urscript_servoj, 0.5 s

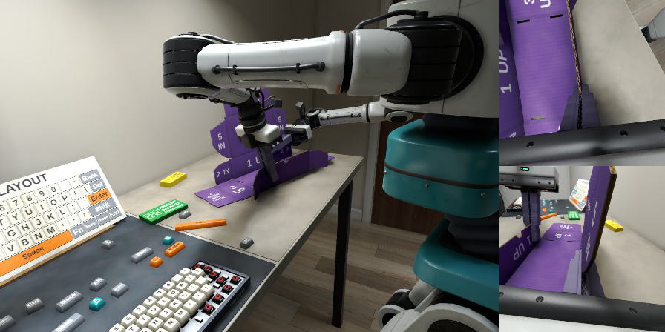R joints 54 25 -55 47 -49 71 -89, 589 -50 59, 4 96 -28, 99 -7 -10, 3. L joints 92 35 -105 97 -78 60 -36, 459 71 38, -4 -33 -94, -100 7 1, 3. Torso joints 329. Base. Camera -109 683 367, 69 -64 -33, -69 -72 -4
servoj([0.9502, 0.4360, -0.9614, 0.8214, -0.8585, 1.2337, -1.5489]) # right
rq_move(249) # right
servoj([1.6011, 0.6126, -1.8332, 1.6965, -1.3590, 1.0514, -0.6344]) # left
rq_move(250) # left
set_torso([0.329])
set_base([0.000, 0.000, 0.0000])

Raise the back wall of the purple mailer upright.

servoj([0.9563, 0.4651, -0.9973, 0.8952, -0.9384, 1.1714, -1.5755]) # right
rq_move(255) # right
servoj([1.6015, 0.5905, -1.8456, 1.6846, -1.3854, 1.0468, -0.6083]) # left
rq_move(255) # left
set_base([0.000, 0.000, 0.0001])
